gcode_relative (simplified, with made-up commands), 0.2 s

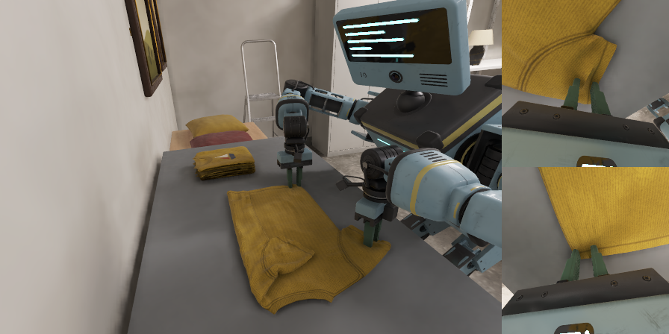R 458 -140 15, 0 1 -100, 100 2 0, 21. L 375 200 15, 1 1 -100, -85 -52 -1, 21. Base. Camera 755 709 483, -15 -90 -41, -98 19 -6

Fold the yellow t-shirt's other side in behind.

T1 G91 G1 X1.9 Y-0.3 Z0.0 A0.0 B0.0 C0.0 S17.3
T2 G91 G1 X1.6 Y1.3 Z-0.4 A-0.1 B0.1 C-0.1 S17.9
